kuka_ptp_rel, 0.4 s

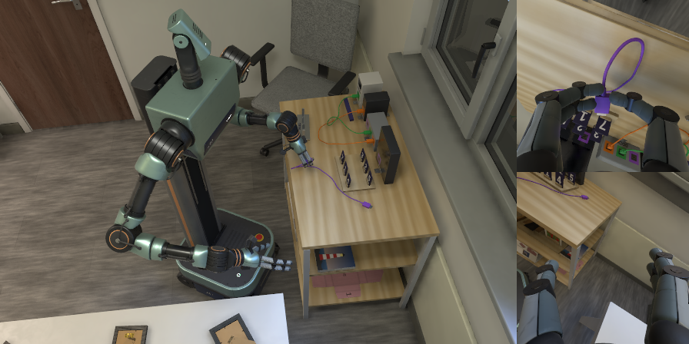R joints -25 45 114 87 -35 8, 446 -247 142, 61 62 -49, 79 -47 38, 126, tips 0 -75 146, 12 74 147, -12 74 147. L joints -25 3 131 2 -84 -42, 359 247 72, 37 1 -93, -66 70 -26, 11, tips 0 17 130, 12 -7 131, -12 -15 131. Torso joints 737. Base. Camera 827 -924 1558, -33 54 -77, 90 44 -8

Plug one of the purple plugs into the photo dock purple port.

R: PTP_REL {A1 0.00, A2 -0.03, A3 0.05, A4 -0.11, A5 -0.02, A6 0.08}
L: PTP_REL {A1 -0.01, A2 0.11, A3 -0.01, A4 0.09, A5 0.02, A6 0.08}
L: GRIP(0.0)
SET_base({forward -1.7, left 0.2, turn_left 0.98})
